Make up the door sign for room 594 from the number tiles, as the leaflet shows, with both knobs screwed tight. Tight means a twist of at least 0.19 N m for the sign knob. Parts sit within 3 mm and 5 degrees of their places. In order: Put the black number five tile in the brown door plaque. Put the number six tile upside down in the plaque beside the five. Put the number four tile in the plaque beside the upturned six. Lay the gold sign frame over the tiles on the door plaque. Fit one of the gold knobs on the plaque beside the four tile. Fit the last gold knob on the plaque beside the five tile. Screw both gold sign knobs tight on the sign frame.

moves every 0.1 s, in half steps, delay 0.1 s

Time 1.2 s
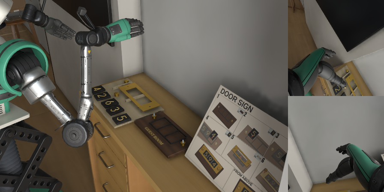C531 R481619572517550585591459506096t515488623i521606624m504606625r487607622l472604602e438683498 L413645642584554493515464408096t515512623i521394624m504394625r487393622l472396602e312637669

hold
B500498499
B500493496
B499486493
B498479489
B498472486
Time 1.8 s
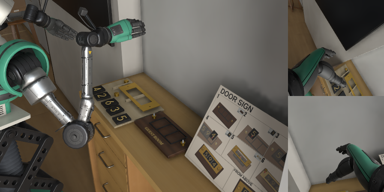C531 R484618568518550584591459505096t515488623i521606624m504606625r487607622l472604602e439683495 L417645639584554491513464408096t515512623i521394624m504394625r487393622l472396602e315637667

B498465482
B497460479
B496455476
B495450474
B495446473
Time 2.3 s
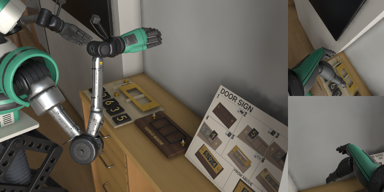C531 R499618543524550583591459498096t515488623i521606624m504606625r487607622l472604602e448683475 L438645619583554485507464407096t515512623i521394624m504394625r487393622l472396602e337637656

B495444471
B495442470
B495441469
B495441469
B495442470
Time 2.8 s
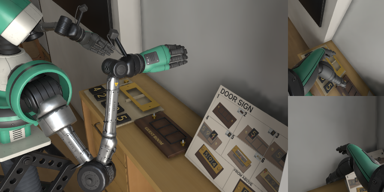C531 R518619504533550580590459488096t515488623i521606624m504606625r487607622l472604602e460683443 L465645586581554476497464407096t515512623i521394624m504394625r487393622l472396602e368637634

B495443471
B495446472
B496450474
B496454477
B497459479
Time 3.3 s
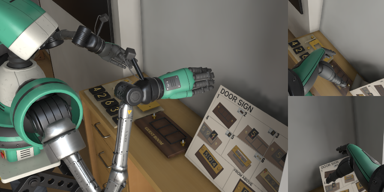C531 R532619466541550576589459479096t515488623i521606624m504606625r487607622l472604602e468683411 L488645553578554469487465407096t515512623i521394624m504394625r487393622l472396602e396637610

B497465482
B498472485
R497498505 B498478489
B499486492
B500493496
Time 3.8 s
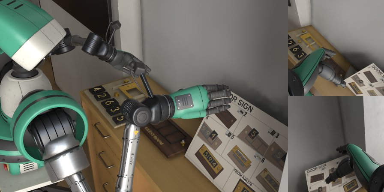C531 R538619444545550574588459474096t515488623i521606624m504606625r487607622l472604602e471683391 L498645534576554464482465408096t515512623i521394624m504394625r487393622l472396602e412637595

hold
hold
hold
hold
hold
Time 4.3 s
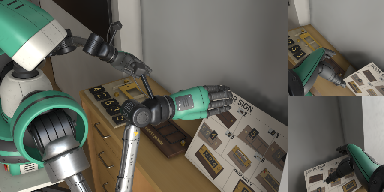C531 R538619444545550574587459474096t515488623i521606624m504606625r487607622l472604602e472683389 L499645533576554464482464408096t515512623i521394624m504394625r487393622l472396602e414637593

hold
hold
hold
Lm500503500
Li498500500m500520498r500513502l500503502
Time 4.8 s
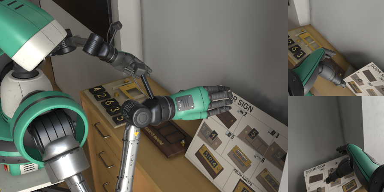C531 R538619443545550574587459474096t515488623i521606624m504606625r487607622l472604602e472683389 L499645533576554464482464408096t515512623i521394624m504394625r487393622l472396602e413637593

Li496500500m500547483r501546492l502524507
Li495500500m502556459r502561468l506556494
Lm502540454r502550450l507561465
Li498500500m502516467r501521456l504539454
Lr501504475l502510464
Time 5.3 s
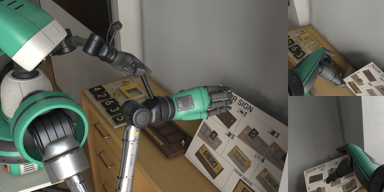C531 R538619443545550574587459474096t515488623i521606624m504606625r487607622l472604602e472683389 L499645533576554464482464408072t515512623i516396624m506455582r490459583l478459585e414637593

Lm500500496l500499488
Lr501500496l501500497
Ll501500498
Ri501500500r500487501l500497502 Ll500499497
Ri502500500m501500500r500460494l502476507 Ll500499498
Rm502500500r502439468l506444494
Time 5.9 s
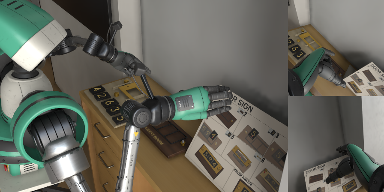C531 R538619443545550574587459474096t515488623i522605624m504606625r487599622l472602603e472683389 L499645533576554464482464408072t515512623i516395624m506456575r490460566l479461560e414637593

Ri502500500m502500500r503449451l507439465
Rr502475452l504461454
Rr501495474l502490464
Rl500501488
Rr500500498l501500497
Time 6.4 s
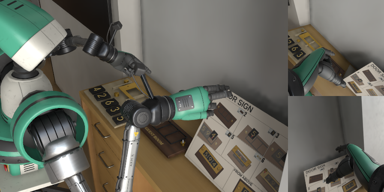C531 R538619443545550574587459474096t515488623i524605624m506606625r490540568l478538563e472683389 L499645533576554464482464408072t515512623i516395624m506456575r490460566l479461560e413637593

Rr500500499l501500498 L500502498498500500500
L499506494492500502500
L497516486480500502500e491506504
L496526478466500505500e485508505
Rl500501499 L494534469451498508500e479514508
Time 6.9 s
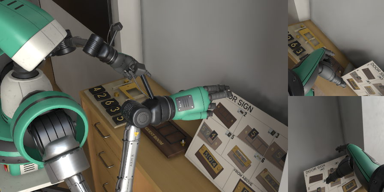C531 R538619443545550574587459474096t515488623i524605624m506606625r490540566l479538560e472683389 L499647531575551459482455412072t515512623i516395624m506456575r490460566l479461560e413637593

L490538461437494512500e475518509
L485540454424490517500e469520510
L480536449410484522500e463522509
L476530448397478528500e457524510
L474520450389470536500e453524509
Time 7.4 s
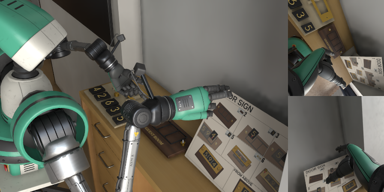C531 R538619443545550574587459474096t515488623i524605624m506606625r490540566l479539560e472683389 L496656520574531441495414450072t515512623i516394624m506456575r490460566l479461560e406642595

L475508456380464544500e449524508
L479494465373456551500e446520506
L486484480369450558500e442518507
L494476499368448564500e444518503
L504474520366446567500e443516501
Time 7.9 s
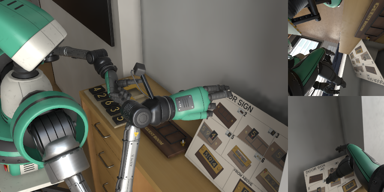C531 R538619443545550574587459474096t515488623i524605624m506606625r490540566l479539560e472683389 L491655510591504458533432566072t515512623i516394624m506456575r490460566l479461560e394648597

L514478542367442569500e443512501
L520486561368442566500e445508499
L523494577373442561500e447504498
L524506589381442558500e453504497
L519518596390444550500e456502496
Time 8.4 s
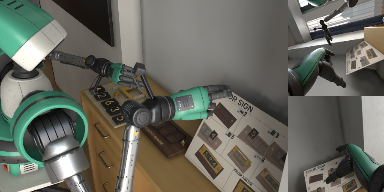C531 R538619443545550574587459474096t515488623i524605624m506606625r490540566l479539560e472683389 L495652525594533488494549587072t515512623i516394624m506456575r490460566l479461560e380649598

L513530599401446544500e460498495
L506534595411448534500e464496495
L501538587426452529500
L496536574441460522500
L493530558454468517500
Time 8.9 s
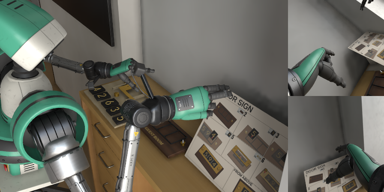C531 R538619443545550574587459474096t515488623i524605624m506606625r490540566l479539560e471683389 L497661549582556490445582515072t515512623i516394624m506456575r490460566l479461560e370649596

L494522542470476512500
L496512523483486505500
hold
hold
hold
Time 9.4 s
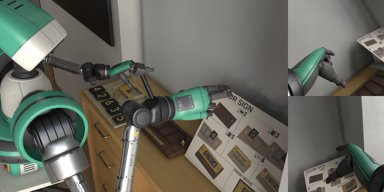C531 R538619443545550574587459474096t515488623i524605624m506606625r490540566l479539560e471683389 L497665556579560489439579490072t515512623i516394624m506456575r490460566l479461560e367648596

R499502504498500500500 L498502500501498504500
R497516525491494504500 L487516505499492516500t500494501i500505501
R494532552482488510500 L471532508498484531500t500489501i500511501
R491550579472484514500 L457550510495478546500t500492501i500508501
R490560596466482515500 L449560512495474556500t500494500i500506500
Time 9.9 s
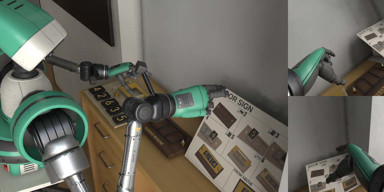C531 R538622449541556572590460480096t515488623i524605624m506606625r490540566l479539560e472681388 L494669557573568493432572486063t515507624i516400625m506456575r490460566l479461560e366646596

R488566606463478517500 L446566515494472562500t500496501i500505501m500500499
R489566608463478517500 L445568513494472564500t500491501i500510501m500500497r500500498l500500498
R491560598466480515500 L453560511495476556500t500499500i499500500m501500500r499500500l501500500
R491554581472484514500e555412498 L461550510495480548500m500500501e534504506
R492550575474484513500e560456535 L467544508496480542500r500500501l500500501
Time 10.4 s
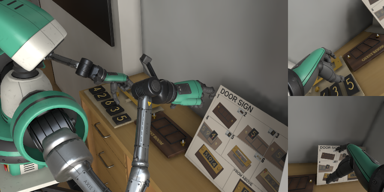C531 R534641476517583553596473510096t515488623i524605624m506606625r490540566l479539560e484661380 L478688561527596501411525463049t515497625i515410626m506456573r490460565l479461559e369644597

R492554585472482516500e571504584 L469540508497482537500i500498500
R491560602469480516500 L473536507496484533500
R489568612462478516500 L483524507498490523500
R486572617460476516500
R484572615463476517500
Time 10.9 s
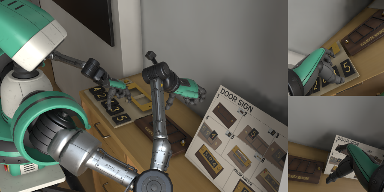C531 R530658499497596528595494531096t515488623i524605624m506606625r490540566l479539560e501659402 L471697563500600500413500451054t515500624i515406626m506456574r490460566l479461560e376646598

R485572613463478517500
R487576613464480515500
R487580611468482514500
R489584600476486511500
R491584587485490507500
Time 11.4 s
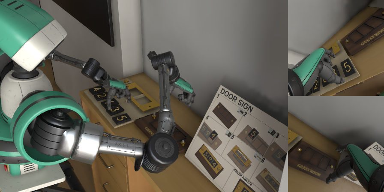C531 R526679527480598494586521546096t515488623i524605624m506606625r490540566l479539560e506659438 L471697563500600501413500451054t515500624i515406626m506456574r490460566l479461560e377646598

R493576569493494503500
R495560550
R497536527
R500514508502500500500
hold
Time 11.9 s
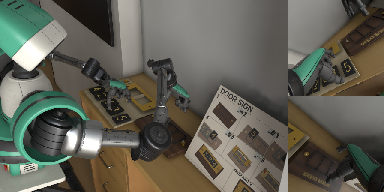C531 R524694541478597487584526548096t515488623i524605624m506606625r490540566l479539560e502661453 L471697563500600500413500451054t515500624i515406626m506456574r490460566l479461560e377646598

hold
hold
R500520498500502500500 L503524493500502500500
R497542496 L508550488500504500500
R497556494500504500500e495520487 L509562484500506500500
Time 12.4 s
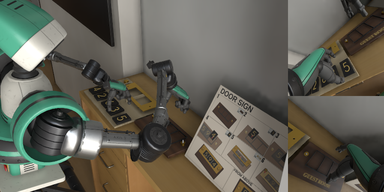C531 R524697540478597487584526548096t515488623i524605624m506606625r490540566l479539560e502662453 L471700562500600500412500452054t515500624i515406626m506456574r490460566l479461560e377647598

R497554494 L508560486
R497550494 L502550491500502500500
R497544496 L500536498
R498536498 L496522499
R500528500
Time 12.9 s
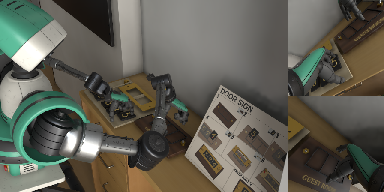C531 R523709539478597487584526547096t515488623i524605624m506606625r490540566l479539560e500667450 L473711560502600501411502454055t515500624i514404625m506456574r490460566l479461560e379653597

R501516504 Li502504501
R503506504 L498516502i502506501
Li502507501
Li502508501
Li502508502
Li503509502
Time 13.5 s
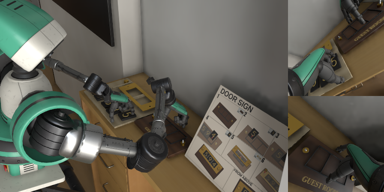C531 R523712539478597487584526547096t515488623i524605624m506606625r490540566l479539560e499669450 L473711560503600502411503454056t515500624i514402624m506456574r490460566l479461560e379653597

Li503510502
R502500502 Li503511502
hold
Li502512502
hold
Li502513502
R498500500500502500500 L493506497
R495500497 L493490497i502513502
R491500494 L501478506495502507500i502513501
R486500491 L516472519497506505500
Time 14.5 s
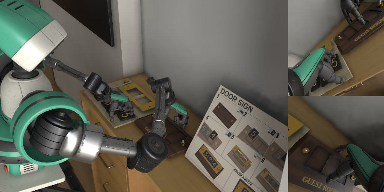C531 R523712539477597488585526546096t515488623i524605624m506606625r490540566l479539560e499669449 L473710560502600501411502454052t515500624i516410626m506456574r490460566l479461560e379652597

R480500490 L524476530498508502500i499494499
R477500488 L527488532500508502500i498490499
R473500485 L521494526500506500500i498490499
R473500485 L511496512500504500500e504492501
R475500487m500497500 Le500490502
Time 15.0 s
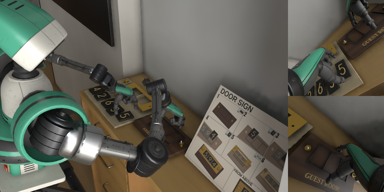C531 R518712536478597488585525546096t515488623i524607624m506608625r490540566l479539560e499671446 L478706566500600500409500459053t515500624i515408626m506456574r490460566l479461560e380650597

R477500486i499497501
R482502489m500497501
R487500494
R493496497
R498490500i500497501
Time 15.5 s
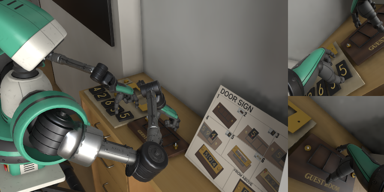C531 R513712534478597488585525546096t515488623i523607624m506607625r490540566l479539560e499672443 L478705567500600500408500460054t515500624i515406625m506456574r490460566l479461560e380649598

R502478502m501497500
R507462503
R507464503i500499500m500499500
R502480502i500501500m500501500
Ri500502500m499502500
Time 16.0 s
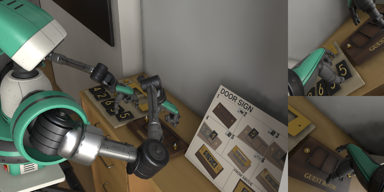C531 R514706534478597488585526546096t515488623i523604625m507604625r490540566l479539560e500670445 L478705567500600500408500460054t515500624i515406625m506456574r490460566l479461560e380649598

hold
Rm500501500
hold
hold
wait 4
R499478472502500500500t500505502i500495501m500494500e511492471 L491518494
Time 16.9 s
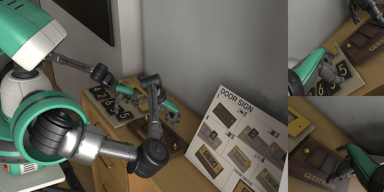C531 R514705534477597488585526546096t515488623i523604625m506606625r490540566l479539560e500670445 L478705567500600500408500460054t515500624i515406625m506456574r490460566l479461560e380649598

R500456439504500501500t500511502i500489501m500489500 L481534487
R511448402518504500500t500511501i501490500m500489500 L483538487
R523454377533506502500t500512500m500488500 L493528493
R538468362547510503500t500509500i500494499m500488500 L499516496
R547482363556512503500t500511500i500490500m500488500 L500506498
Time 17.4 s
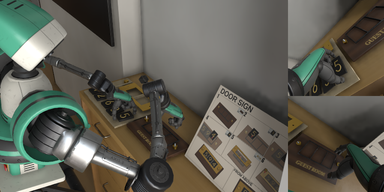C531 R517695514477597505586518547075t515502625i524592626m506592625r490540566l479539560e501670423 L476712565500600500408500460054t515500624i515406625m506456574r490460566l479461560e379651597

R543490375553512502500t500512500i500489500m500488500e425434295
R536492391549510501500t500510500i500490500m500488500 L498504500
R534494404545510501500t500509500i500489500m500488500
R533496410543508502500t500509500i500488500m500487500
R531494417543508500500t500509500i500487500m500487500 Li502501501
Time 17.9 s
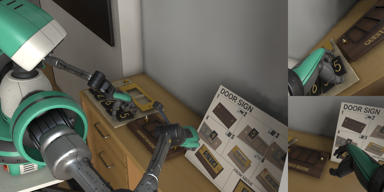C531 R528693486480585549591498541042t515517625i524575626m506573626r490540566l479539560e484650376 L475713565500600500408501460054t515500624i514406625m506456574r490460566l479461560e378651597

R531494417541508500500t500510500i500488500m500494500
R530496415541508502500t500511500i500493500m500495500e478402500
R533494416541508502500t500504499i500496499m500496499e487442505 Li501501500
R525498438531506500500m500499500
R509500474t500503500m500499500
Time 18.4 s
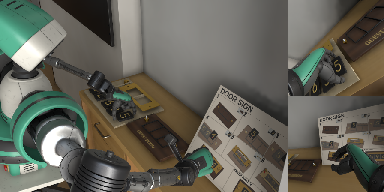C531 R536690465484562577594485531017t515530624i524561625m507561625r490540566l479539560e477616370 L475713565501600501408501460054t515500624i515406626m506456574r490460566l479461560e378651597

R501500496t501511497i499495498m500495498r500500499l500500499
Rt502521494i498490497m499490496r500500497l500500497
Rt499500500i500501501m500501500r500501500l500499500 Lt500499500i501502500
Rt500501500i500501501m500501500r500501500l501500500 Lt500494500i500507500
Rt499490504i501506502m500506503r500500502l500500502 Lt500488500i500512500
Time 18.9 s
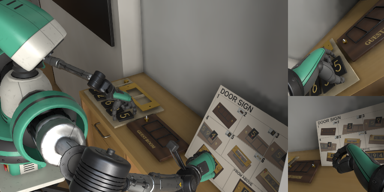C531 R537690463485559579594484530002t516540622i523557624m506557624r490540565l479539558e477614370 L475713565501600501408501460054t515500624i515406625m506456574r490460566l479461560e378651597

Rm500503501 Lt500488500i500513500
Rl500500501 Lt500496500i500506500
R500500502 Lt500491500i501511500m500500497r500500498l500500498
Lt501484499i502518500r500500497l501500497
Lt501483499i502519500m500500497
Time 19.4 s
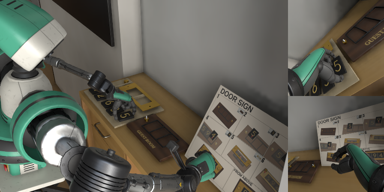C531 R537690463485559579594484530013t515533625i523561625m506561625r490540566l479539560e477615370 L476712565500600500408500460044t515493624i515412625m506456573r490460565l478461559e378651597

Lt501482499i502521499m500500497r500500497l501499497
Lm500500497r500500497
Lm500500497l500500498
L498504500m501500497r500500497l500500498
L498486500
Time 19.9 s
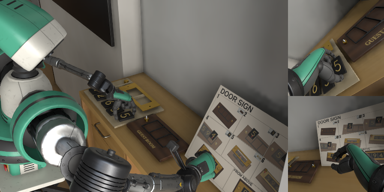C531 R537690464485559579594484530014t515533625i523561625m506561625r490540566l479539560e477615370 L476712565501600501408501460043t515492624i515412625m506456568r490460561l479460555e378651597

L500462500m500500497r500499497l500499498
L518436488498500498500
L539426472495498495500t501481499m500500497r500499498l500499498
L566444452492494491500
L590474438492490489500e601528486
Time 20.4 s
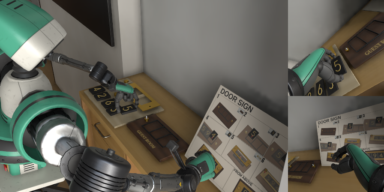C531 R537690464485559579594484530014t515533625i524561625m506561625r490540566l479539560e477615370 L481700561503600498409501459043t515492625i515413625m506456564r490459557l478459552e382650597

L600496429491490487500i501519499m500499499r499499499l500499499e613534476
L600504429491490487500e606534467
L580514442492492489500
L554528461494494491500
L527530481
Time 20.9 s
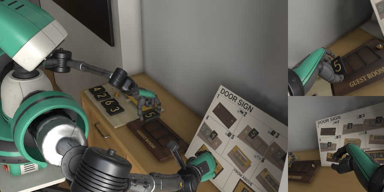C531 R537690464485559579594484530014t515533625i524561625m506561625r490540566l479539560e477615370 L504700544511599491413505451043t515492625i515413625m507455563r490458556l478458551e407657591

hold
L500504498
hold
hold
hold
L500510498
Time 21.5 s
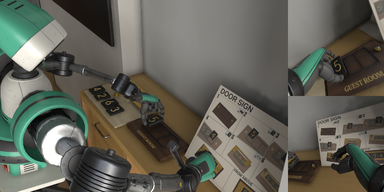C531 R537690464485559579594484530014t515533625i524561625m506561625r490540566l479539560e477615370 L506703543513599490413507451043t515492625i515413625m507455563r490458556l478458551e410660589

L499520496502498500500
L497524496
L498518500502500500500
L498510502
L498504500
